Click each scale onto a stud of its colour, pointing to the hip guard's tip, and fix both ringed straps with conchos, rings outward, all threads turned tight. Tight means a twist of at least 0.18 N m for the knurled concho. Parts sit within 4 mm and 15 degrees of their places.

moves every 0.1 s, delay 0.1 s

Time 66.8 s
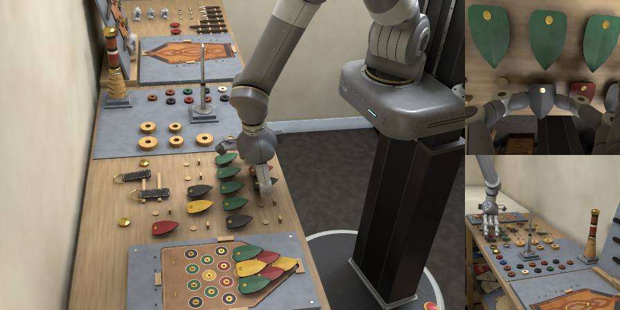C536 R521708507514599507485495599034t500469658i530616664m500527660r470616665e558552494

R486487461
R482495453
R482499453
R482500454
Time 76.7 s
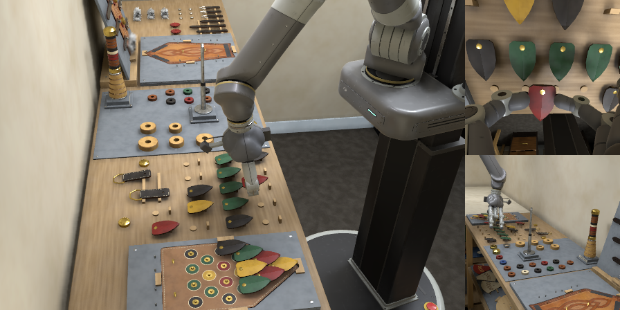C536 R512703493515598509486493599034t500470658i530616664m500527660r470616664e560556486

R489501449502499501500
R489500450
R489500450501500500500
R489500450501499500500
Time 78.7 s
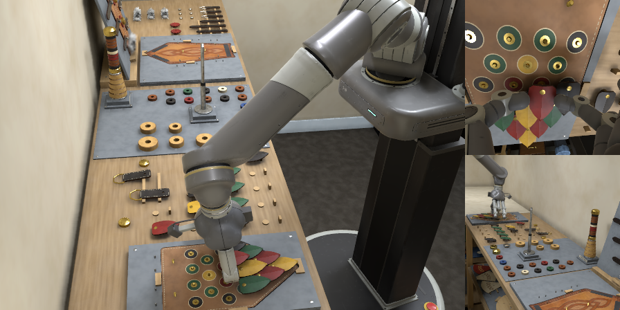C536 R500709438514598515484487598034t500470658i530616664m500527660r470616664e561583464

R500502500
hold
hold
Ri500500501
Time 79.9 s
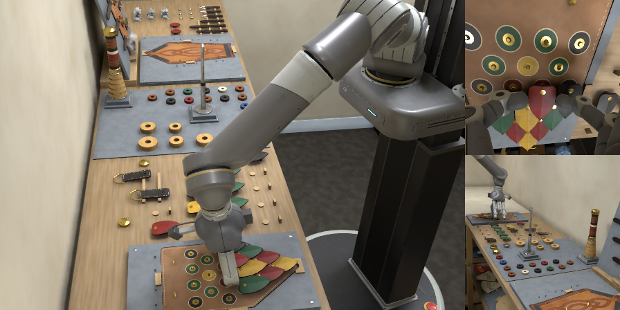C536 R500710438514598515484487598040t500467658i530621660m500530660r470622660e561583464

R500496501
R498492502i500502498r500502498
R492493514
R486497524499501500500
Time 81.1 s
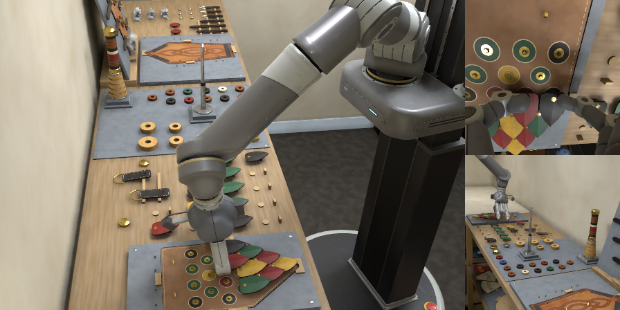C536 R496710444513598511484491598037t500471652i530625657m500531659r470622659e557582467

Rt500493509
hold
R500515504t500491510
R500504504t500490511m500499502
R499492505t500490512
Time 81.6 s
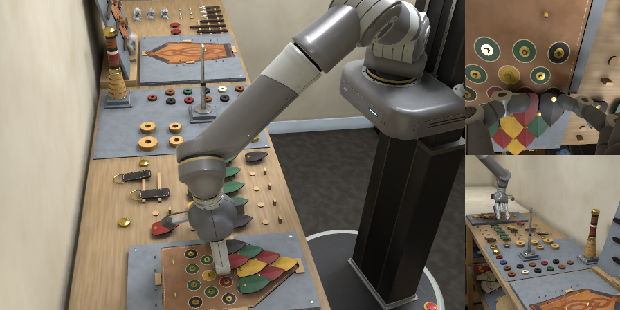C536 R495710444513598511484491598037t500471654i530625657m500531660r470622659e557581468

R493485507503500500500t500490510
R485482510501500500500m500500499
R473486517t500502497
R463494524499500500500t500506494
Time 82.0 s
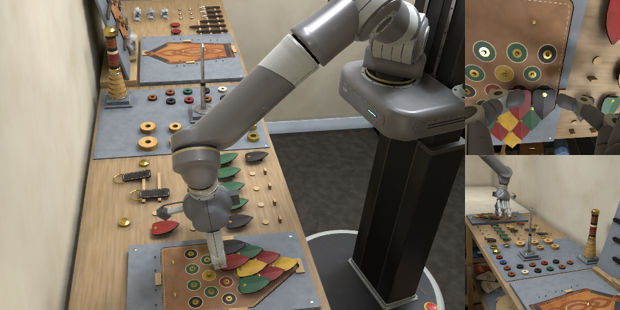C536 R491704448514598512485490598046t500461665i530625657m500530660r470622659e554578471

R460500527498501499500t500506494
R460500526497501499500
R461500526497500500500
R463500525498500500500
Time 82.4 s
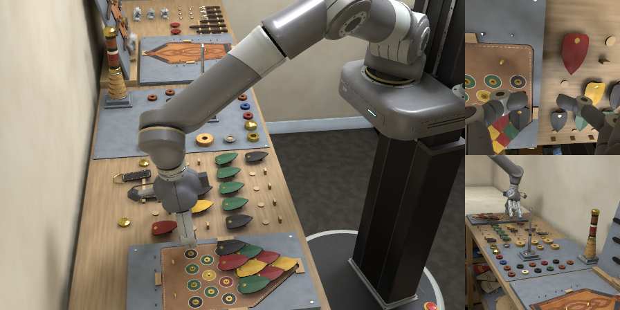C536 R473703460515598509485493599040t500467659i530625657m500530660r470622659e542583478

R469501521498500500500
R477503515
R488502508
hold
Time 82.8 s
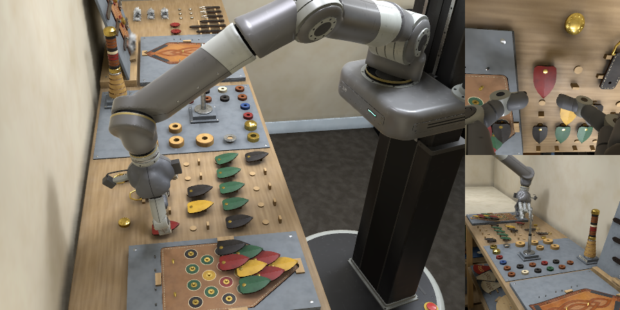C536 R461704468515599507485495599040t500467658i530625657m500531660r470622659e534587483

hold
hold
R498510500498501503500
R498520499497501505500
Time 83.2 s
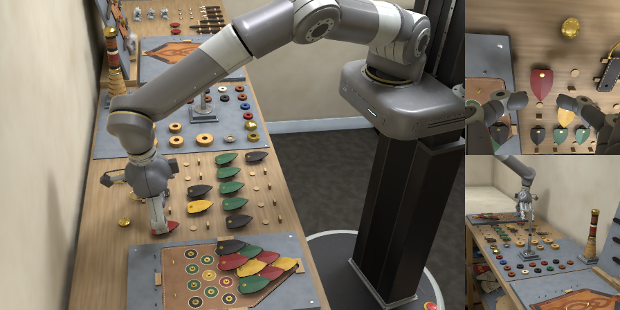C536 R461704468514599507485496599040t500467658i530625657m500531660r470622659e534587483

R499521500498500504500
R500516500
R500511500
R500506500
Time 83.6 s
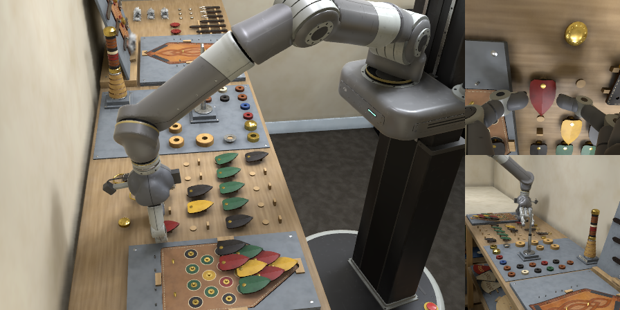C536 R460712468510599504486497599040t500467658i530625657m500531660r470622659e534589482

R500502500
hold
hold
Rt500507499m500495500r500502498
hold
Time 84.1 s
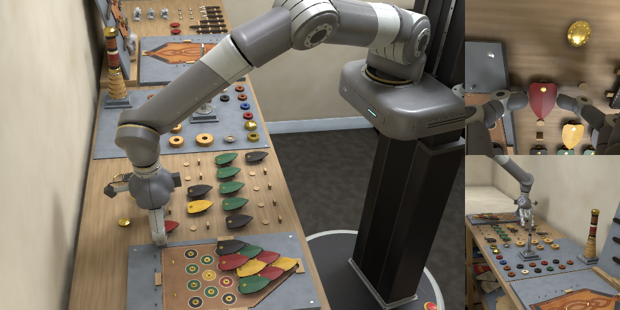C536 R460713467510599504486497599040t500467658i530625657m500530660r470622659e534589482

Rt500506500m500495500
Rt500499500m500499500
Rt500499499i500497503m500497498r500501499
Ri500494505
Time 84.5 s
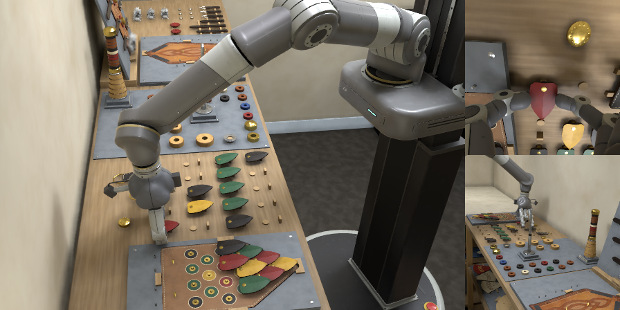C536 R460713467510599504486497599034t500471658i530625657m500528661r470621660e534589482

Rt500501499i500495504m500497499r500499500
R500499500m500498500
R500498500i500496503r500501499
R500497500
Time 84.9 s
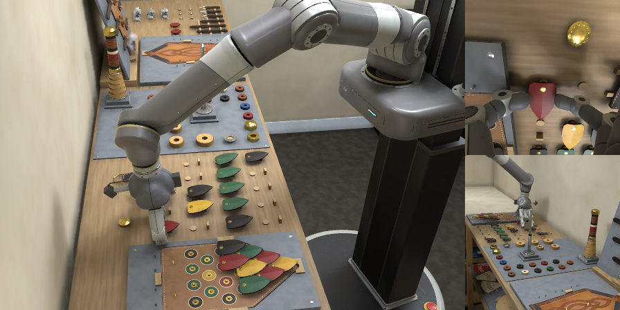C536 R460713467510599504486497599034t500470658i530619661m500527660r470616665e534589482

R502489498e505495497
R507476494
R517473484
R529482473501500500500
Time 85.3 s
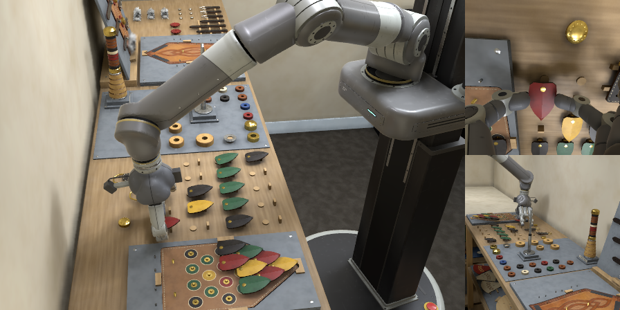C536 R462706465510599504486498599034t500470658i530616664m500527660r470616664e539583480

R537493464503500500500
R539499461504500500500
R540500461503500500500
R540500462503499500500
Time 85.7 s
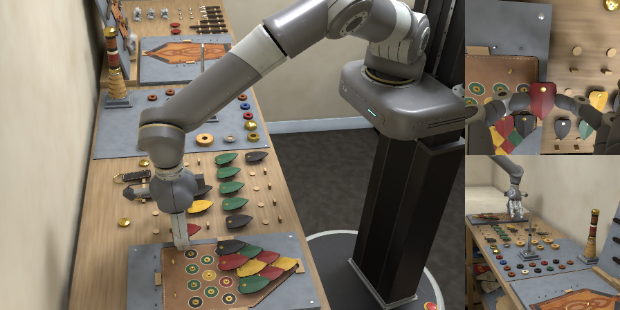C536 R478703450509599507486494599034t500470658i530616664m500527660r470616664e552580471

R540500463503499500500
R539500462503500500500
R535501466503500500500
R529503473503499500500
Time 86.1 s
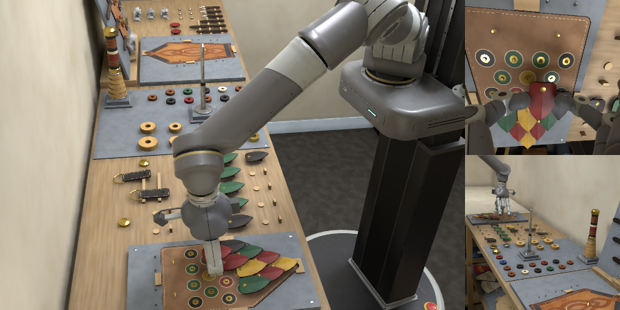C536 R496703433509599512485489598034t500470658i530616664m500527660r470616664e564581464

R518503483
R507501492500500500500
R501501499
hold
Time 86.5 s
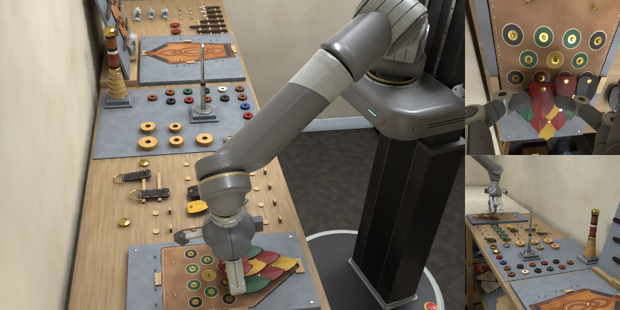C536 R502704427508599514485487598034t500470658i530616664m500527660r470616664e567582462

hold
R500505500
R500510501
R500512501
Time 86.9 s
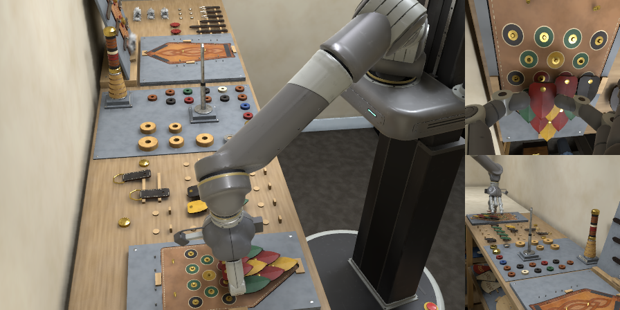C536 R502705427508599514485487598034t500470658i530616664m500527660r470616664e567584461

R499509500
R500506500
R500504500
hold
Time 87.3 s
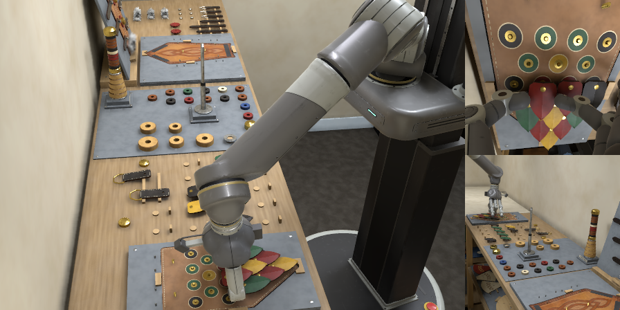C536 R502709427508599514485487598034t500470658i530616664m500527660r470616664e566586461

hold
hold
Rt500501500m500499499r500502499
Rt500500499m500499500r500501500
